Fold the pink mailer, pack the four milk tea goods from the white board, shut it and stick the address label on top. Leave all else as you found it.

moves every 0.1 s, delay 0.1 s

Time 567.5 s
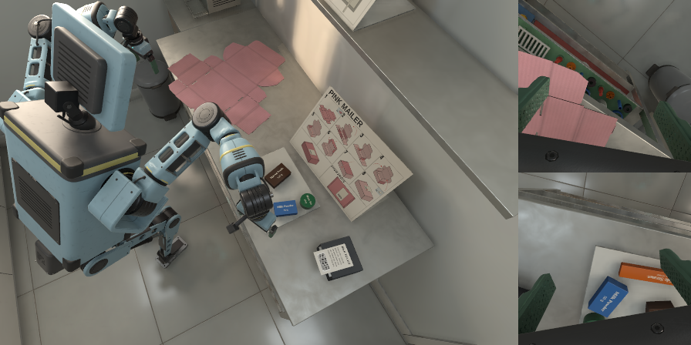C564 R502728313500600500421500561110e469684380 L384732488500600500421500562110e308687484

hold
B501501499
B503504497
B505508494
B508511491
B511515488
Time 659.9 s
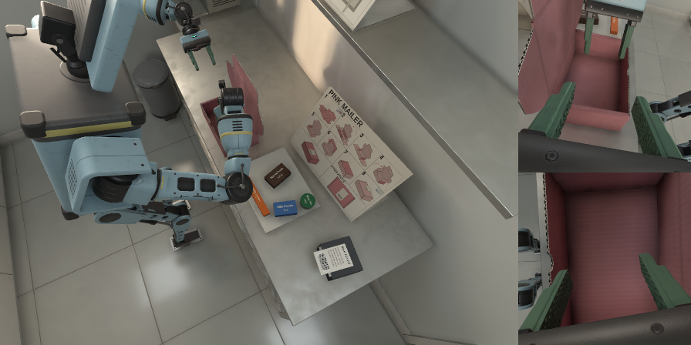C564 R473740423483593532577492564071e486708327 L453710471536550421409500458060e359668520

R518501445495485493500 L540469512504501504500
R518501446496485494500 L544472510504500503500e545486496
R518501446496485494500 L541474510504500503500
R519501447495485493500 L525484506
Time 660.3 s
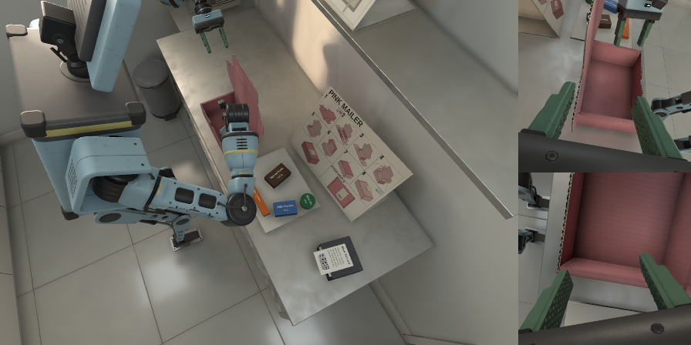C564 R480740402486596524562489578071e488704313 L468698476533557424409498459060e373664519

R521501448495485493500
R521499449496485493500 L500501500500499500500
R521499449496485493500
R523501449496485493500
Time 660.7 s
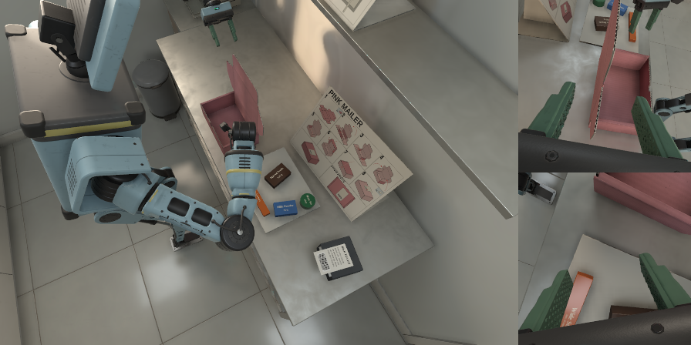C564 R490740376494599514538489592071e485694289 L474694478532559426409497458060e380661518

R526501451496486493500 L500501500
R530501454495486493500
R534502457495485493500
R538503460496485493500
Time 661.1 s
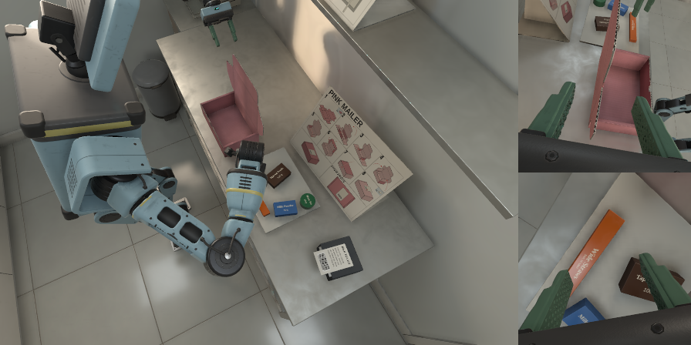C564 R502740355502600507516493598071e480686275 L474694477532559426409497458060e380661518

R541504463496485493500
R544504465496485493500
R542504468496486493500
R525502481498492495500
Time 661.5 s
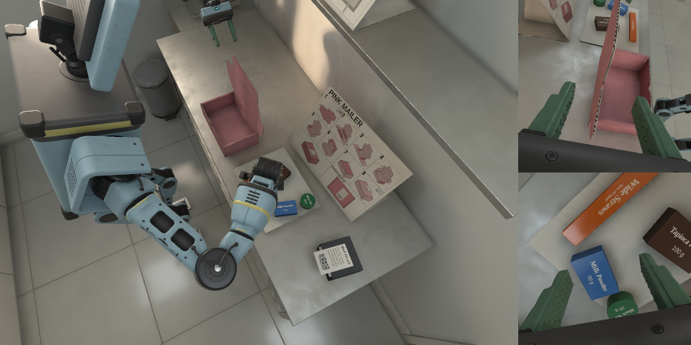C564 R521742339511599503493498600071e477682270 L474694478532559426409497458060e380661518

R508501494499497498500
hold
hold
hold
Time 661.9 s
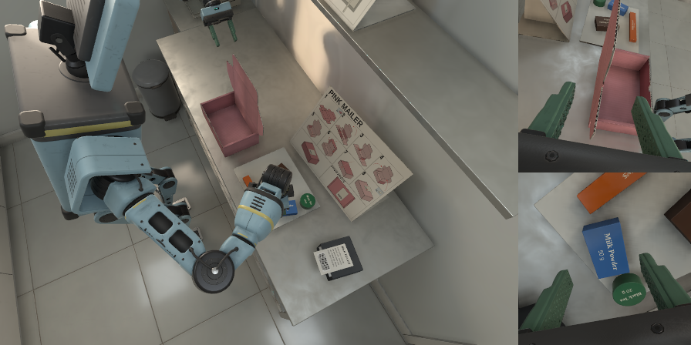C564 R525742336514599502488500599071e477681269 L474694478532559426409497458060e380661518

R500500500
R504509501
R510524502
R512534503500499500500
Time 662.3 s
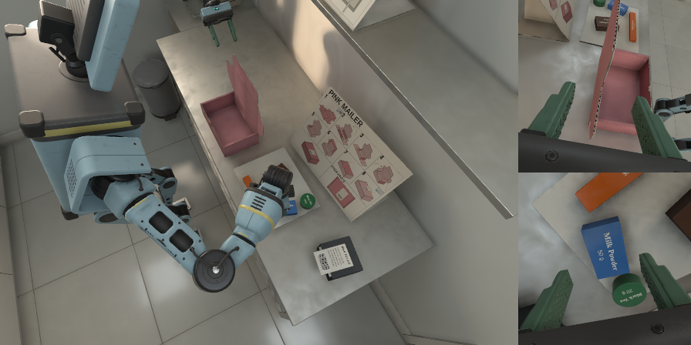C564 R527747337514599502488500599071e477684271 L474694478532559426409497458060e380661518

R510534502
R505531501
R501528500
R500521500
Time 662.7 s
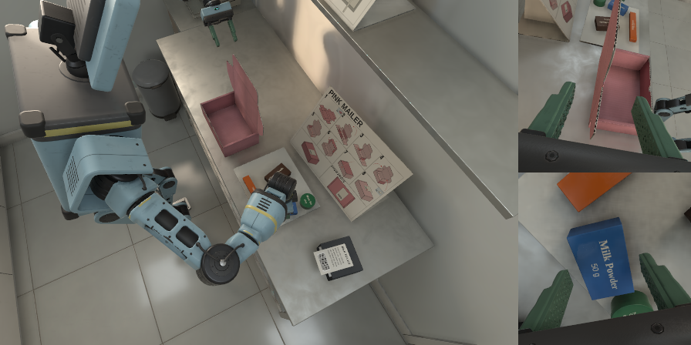C564 R530761337514599502487500599071e478689275 L474694478532559426409497458060e380661518

R500510500
hold
hold
R500499500500500500460
R500500500500500500460
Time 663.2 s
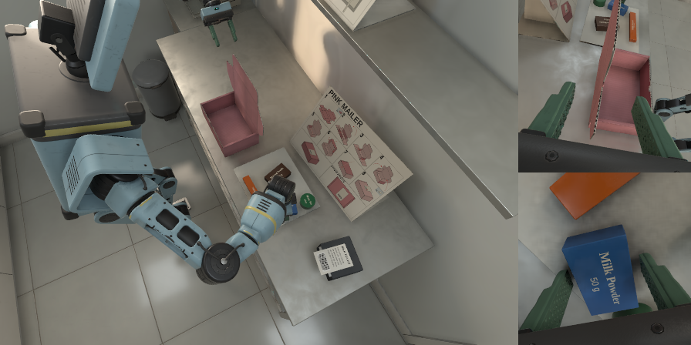C564 R530763337514599502487500599071e478690275 L474694478532559426409497458060e380661518

R500500500500500500460
R500500500500500500460
R500496500500500500490
R500478500500500500490
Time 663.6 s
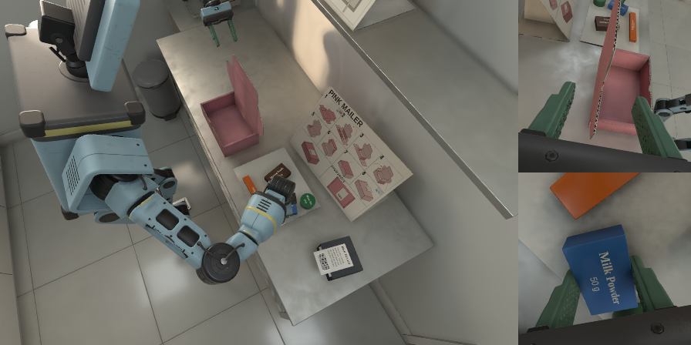C564 R530763337514599502487500599050e478690275 L474694478532559426409497458060e380661518

R497460502500500500490
R486459509500498500500
R472469517500496501500
R463480522500495501500
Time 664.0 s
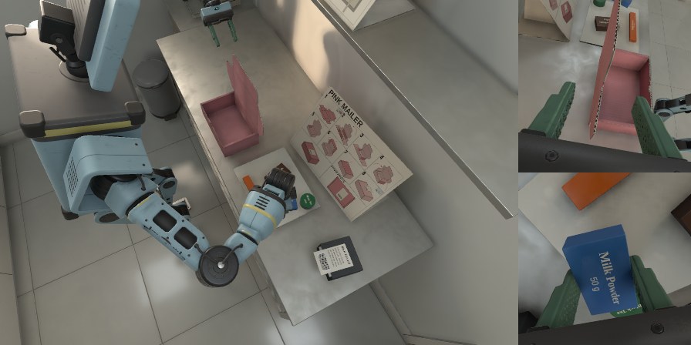C564 R526748340514599502485500599050e478685272 L474694477532559426409497458060e380661518

R459486525500495500500
R458489528500494500500
R460491530500494501500e509505514
R463493535500494501500
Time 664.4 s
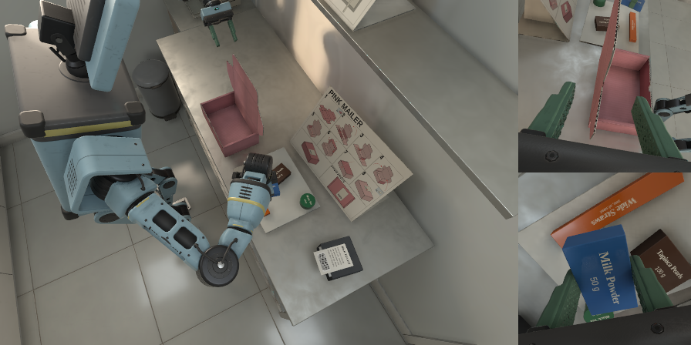C564 R508742351514599503477500597050e480686275 L474694477532559426409497458060e380661518

R467494539500494501500
R471496543500494500500
R476498545500494500500
R478500546500494500500
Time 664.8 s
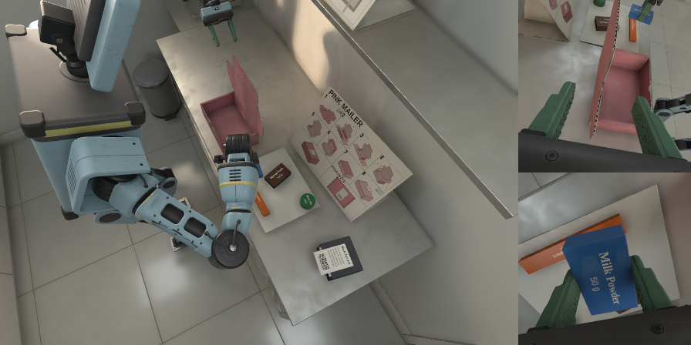C564 R494739369513599505468500595050e487693291 L474694477532559426409497458060e380662518

R480500547500494500500
R482500548500495500500
R484500549501496500500
R489502550501497500500
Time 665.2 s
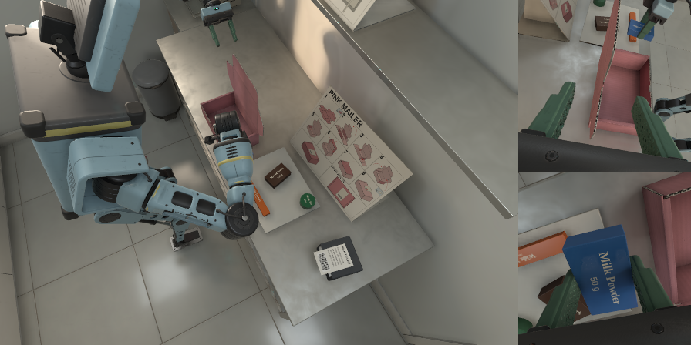C564 R485739389513599505460500592050e491698313 L474694477532559426409497458060e380661518

R494502550
R497502551
R498501548
R498501529
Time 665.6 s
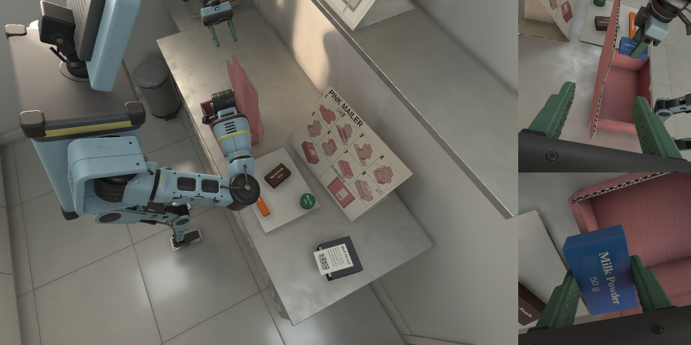C564 R483740412513599506459500591050e490699335 L474694478532559426409497458060e380661518

R500500509
hold
hold
R498514504500499501500
